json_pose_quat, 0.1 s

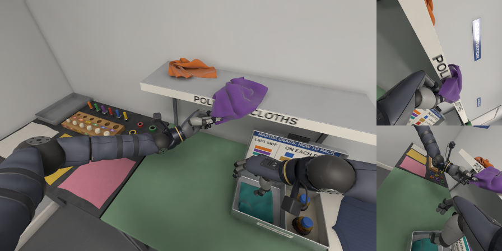R 381 -181 248, 4 8 -100, 74 67 8, 52, tips 15 13 124, 24 80 125, 7 81 125, -10 41 66, -21 39 59. L 565 -105 357, -24 -93 29, -97 25 -1, 0, tips 14 -41 125, 23 -48 125, 6 -52 126, -10 -43 56, -22 -42 51. Head 0 43. Camera 134 -1 721, 73 0 -68, 0 -100 0
{"right": {"position": [0.381, -0.181, 0.248], "rotation": [0.005, 0.406, 0.913, 0.044], "gripper": 0.052, "thumb": [0.015, 0.013, 0.124], "index": [0.024, 0.080, 0.125], "middle": [0.007, 0.081, 0.125], "ring": [-0.010, 0.041, 0.066], "little": [-0.021, 0.039, 0.059]}, "left": {"position": [0.565, -0.105, 0.357], "rotation": [0.633, 0.362, -0.472, 0.496], "gripper": 0.000, "thumb": [0.014, -0.041, 0.125], "index": [0.023, -0.048, 0.125], "middle": [0.006, -0.052, 0.126], "ring": [-0.010, -0.043, 0.056], "little": [-0.022, -0.042, 0.051]}, "head": [0.000, 0.750]}

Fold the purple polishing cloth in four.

{"right": {"position": [0.381, -0.183, 0.239], "rotation": [-0.021, 0.413, 0.909, 0.052], "gripper": 0.037, "thumb": [0.015, 0.021, 0.124], "index": [0.024, 0.073, 0.125], "middle": [0.007, 0.074, 0.125]}, "left": {"position": [0.551, -0.091, 0.361], "rotation": [0.606, 0.379, -0.502, 0.486], "thumb": [0.018, -0.073, 0.110], "index": [0.019, -0.034, 0.119], "middle": [0.005, -0.036, 0.117], "ring": [-0.011, -0.042, 0.056]}}
